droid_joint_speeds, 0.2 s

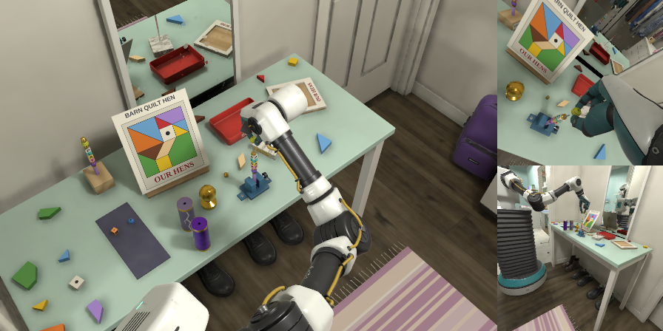R joints 34 57 94 56 -86 4, 514 -523 1023, 0 0 -100, 100 -2 0, 4, tips 15 34 124, 15 60 126, 6 45 65, -10 42 58, -22 41 52. Torso joints 316. Base. Camera -173 28 2019, 49 -38 -78, -63 -78 -2

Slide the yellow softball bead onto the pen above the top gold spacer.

[-0.09, 0.03, 0.02, 0.02, 0.08, 0.02, 1.00, 0.000, 0.000, 0.000, 0.000, 0.000, 0.000, 0.000, 0.000, 0.000, 0.000, 0.000, 0.000, 0.000, 0.000, 0.000, 0.000, 0.000, 0.000, 0.00]
